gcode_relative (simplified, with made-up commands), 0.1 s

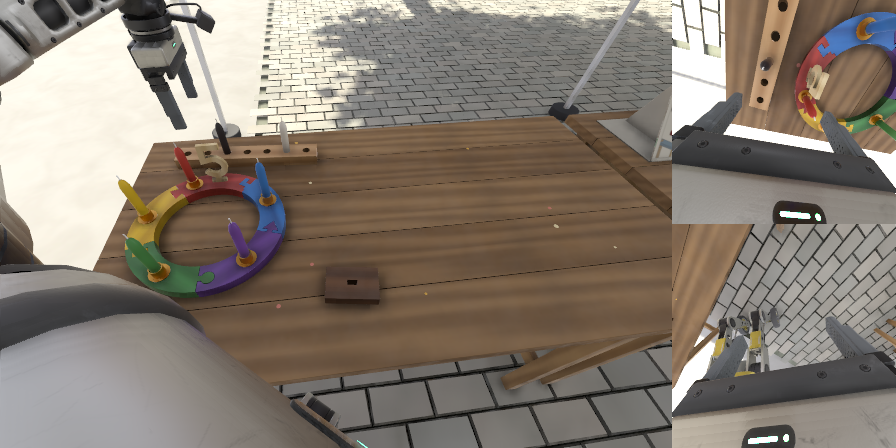R 306 -352 287, 0 0 -100, 0 -100 0, 110. L 412 574 170, 1 -1 -100, -78 -63 0, 110. Base. Head 31 50. Camera 106 40 457, 55 33 -77, 52 -85 0

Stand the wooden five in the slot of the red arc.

T2 G91 G1 X3.9 Y8.7 Z2.7 A0.0 B0.1 C0.0 S110.0
